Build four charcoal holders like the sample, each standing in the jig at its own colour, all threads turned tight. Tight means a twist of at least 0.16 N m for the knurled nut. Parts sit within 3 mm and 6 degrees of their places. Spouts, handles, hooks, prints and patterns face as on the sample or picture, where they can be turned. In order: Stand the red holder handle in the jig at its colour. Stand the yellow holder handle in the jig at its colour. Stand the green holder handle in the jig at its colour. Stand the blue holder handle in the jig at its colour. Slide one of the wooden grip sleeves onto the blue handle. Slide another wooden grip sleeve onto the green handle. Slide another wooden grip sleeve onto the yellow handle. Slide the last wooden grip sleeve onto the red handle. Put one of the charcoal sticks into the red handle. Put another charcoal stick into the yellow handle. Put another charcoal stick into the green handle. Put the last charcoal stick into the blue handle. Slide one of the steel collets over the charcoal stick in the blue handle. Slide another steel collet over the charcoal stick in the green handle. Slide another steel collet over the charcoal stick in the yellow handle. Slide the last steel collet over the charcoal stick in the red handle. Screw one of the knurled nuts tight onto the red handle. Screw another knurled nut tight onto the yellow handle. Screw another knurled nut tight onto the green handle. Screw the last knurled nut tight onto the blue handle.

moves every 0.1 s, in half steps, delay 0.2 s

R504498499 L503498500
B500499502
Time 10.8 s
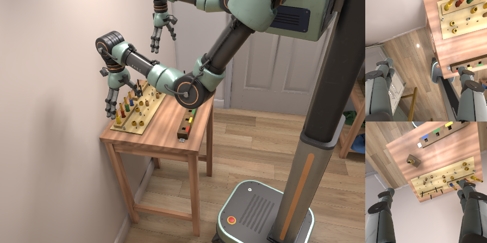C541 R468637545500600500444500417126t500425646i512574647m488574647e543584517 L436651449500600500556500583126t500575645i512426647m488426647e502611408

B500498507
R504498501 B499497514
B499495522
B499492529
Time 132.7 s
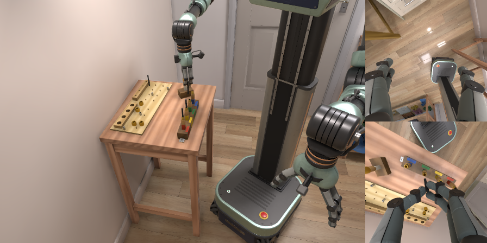C541 R493666505501600495527495404000t500492646i512509647m488506646e521592581 L564650341500600500427500568126t500575645i512426647m488426647e614609400

R501506501
hold
R501500501
hold
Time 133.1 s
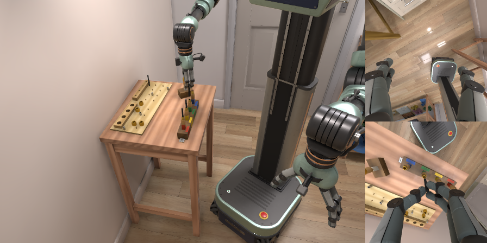C541 R493669505502600495527495404000t500492646i512509647m488506646e525595579 L563650341500600500427500568126t500575645i512426647m488426647e614609400

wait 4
R500500503
hold
hold
hold
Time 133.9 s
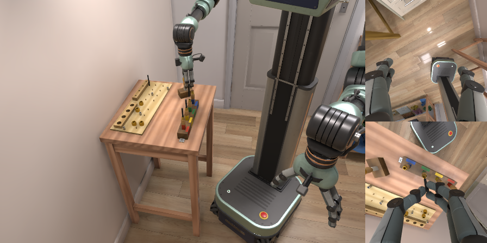C541 R493670506502600495527495404000t500492646i512509647m488506646e524595579 L563650341500600500427500568126t500575645i512426647m488426647e614609400

R501510504499500496500
R501518507496500493500
R500518506
R501514504499500499500
R501510501
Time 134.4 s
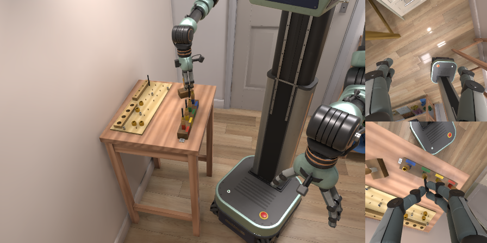C541 R493672506504600494527493404000t500492646i512509647m488506646e523594580 L564650341500600500427500568126t500575645i512426647m488426647e614609400

R501506501
hold
R501500501
hold
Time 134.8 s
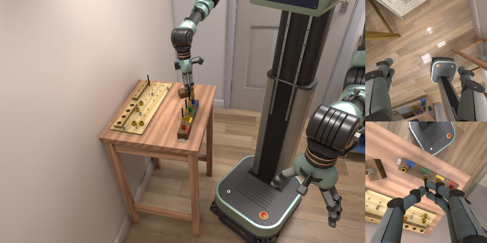C541 R493675507505600493527492404000t500492646i512509647m488506646e525595579 L563650341500600500427500568126t500575645i512426647m488426647e614609400

hold
R501510501
R501522501
R503524500
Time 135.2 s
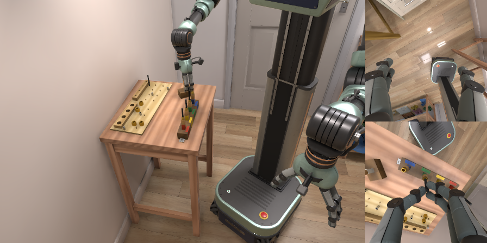C541 R493675507505600493527492404000t500492646i512509647m488506646e525595579 L563650341500600500427500568126t500575645i512426647m488426647e614609400

R503518500
hold
hold
hold
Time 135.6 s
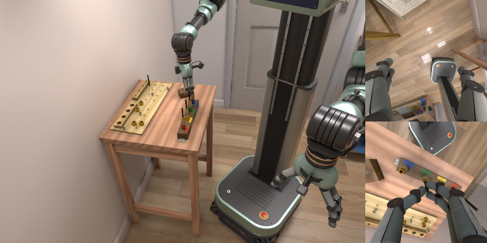C541 R493680506505600493527492404000t500492646i512509647m488506646e529599576 L564650341500600500427500568126t500575645i512426647m488426647e614609400

Rt500501500i500498499
R501496501t500501500i500499500
R501494501t500498500i500502500m500502500
R501492501t500497500i500503500m500503500
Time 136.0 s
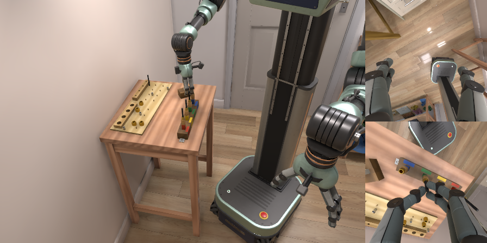C541 R493680506505600493527492404000t500491646i512509647m488506646e529599576 L563650341500600500427500568126t500575645i512426647m488426647e614609400

R501484501t500496500i500504500m500505500
R499472501t500494499i500505499m500506500
R487456501500504500500m500505500
R470448501500508500500t500497500
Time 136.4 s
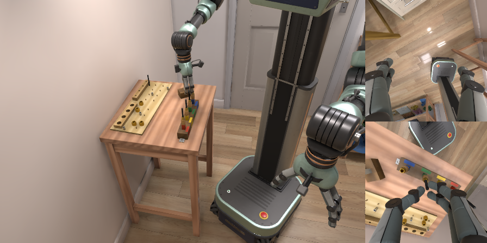C541 R493677506505600493527492404006t500488646i512512647m488510646e527598577 L563650341500600500427500568126t500575645i512426647m488426647e614609400

R441456502501514499500i500501500
R411470503501520499500
R395484507500524500500m500501501
R397494515501526501500
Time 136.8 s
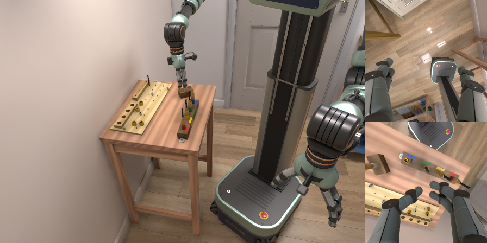C541 R483668507505600493519493402013t500484646i512515646m488514646e512588581 L564650341500600500427500568126t500575645i512426647m488426647e614609400

R398500524501530501500
R402506532501530501500i500499500
R403512541501532501500
R410518551503534503500
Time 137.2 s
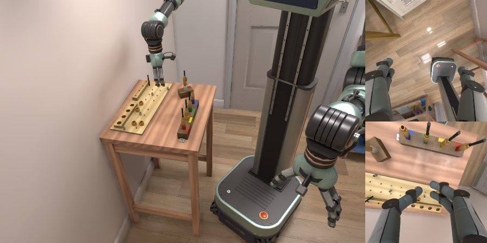C541 R460667510503600493498494400014t500484646i512515647m488515647e497581579 L563650341500600500427500568126t500575645i512426647m488426647e614609400

R420522564503536503500
R431524573501536501500
R444526583501534501500
R457528593503534503500
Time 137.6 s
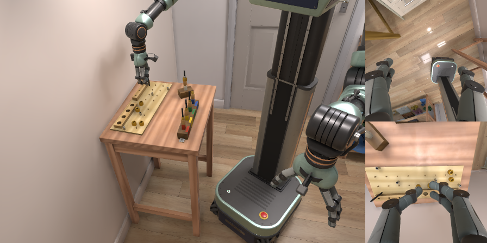C541 R441672522501600494473495404014t500484646i512514647m488515647e493580576 L563650341500600500427500568126t500575645i512426647m488426647e614609400

R474528599503534503500
R483528600501532501500
R493528602501530501500
R502530605500528503500
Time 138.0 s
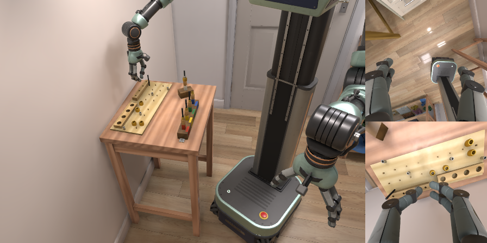C541 R432678543499600496449496414014t500484646i512514647m488515647e492577577 L563650341500600500427500568126t500575645i512426647m488426647e614609400

R509530601500526503500
R516530599501524501500
R519526585501520501500
R518524572501516501500
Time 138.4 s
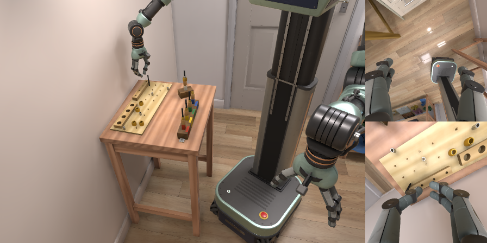C541 R432685565498600496432495427014t500484646i512514647m488515647e493576579 L563650341500600500427500568126t500575645i512426647m488426647e614609400

R512518547501510501500
R510514524501506501500
R506506511
R503500503
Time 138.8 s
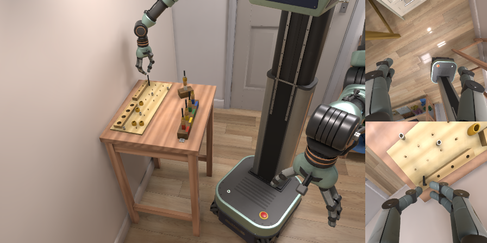C541 R435691579496600497425495434014t500484646i512514647m488515647e496579579 L563650341500600500427500568126t500575645i512426647m488426647e614609400

hold
hold
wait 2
R504496499
hold
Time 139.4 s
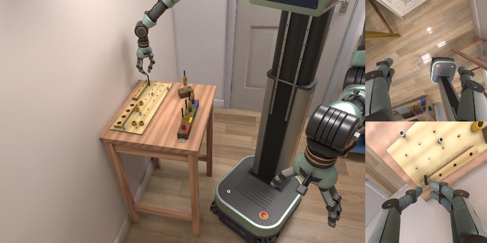C541 R435691579496600497424495435014t500484646i512514647m488515647e497580579 L563650341500600500427500568126t500575645i512426647m488426647e614609400

hold
hold
R501514499
R501528499
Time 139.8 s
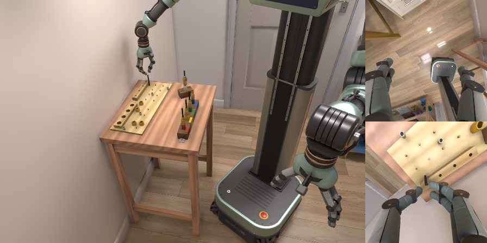C541 R435691579496600497425495435014t500484646i512514647m488515647e497579579 L563650341500600500427500568126t500575645i512426647m488426647e614609400

R501528499
R501522499
R504512499
hold
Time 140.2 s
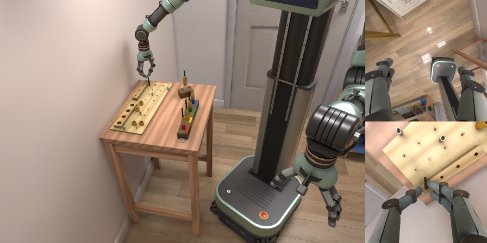C541 R435697579496600497424495435014t500484646i512514647m488515647e497585575 L563650341500600500427500568126t500575645i512426647m488426647e614609400

hold
hold
Rt500505500i500496500m500495500
Rt500506500i500495500m500494500
Rt500506500i500495500m500494500
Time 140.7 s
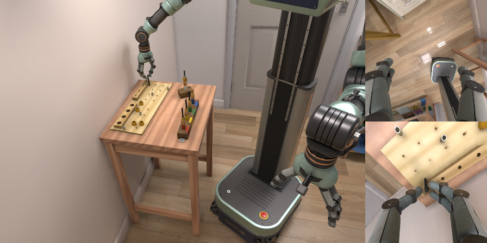C541 R435698579496600497424495435014t500484646i512514647m488515647e497587573 L563650341500600500427500568126t500575645i512426647m488426647e614609400

Rt500506500i500495500m500494500
Rt500505500i500495500m500494500
Rt500502499i500499499m500498499
Ri500499499
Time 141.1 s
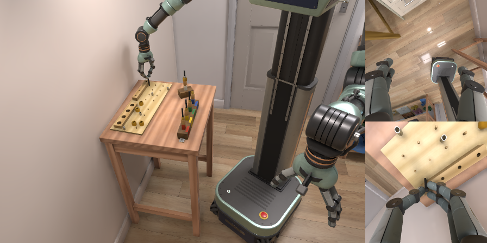C541 R435698579496600497424495435001t500491646i512510647m488508647e497587573 L563650341500600500427500568126t500575645i512426647m488426647e614609400

hold
Ri500498499
hold
R501486501
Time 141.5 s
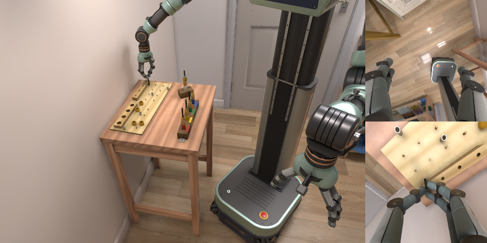C541 R435698579496600497424495435000t500492646i512510647m488506646e497587573 L563650341500600500427500568126t500575645i512426647m488426647e614609400

R501470501
R501448501
R504438496500498500500
R523456478501486496500
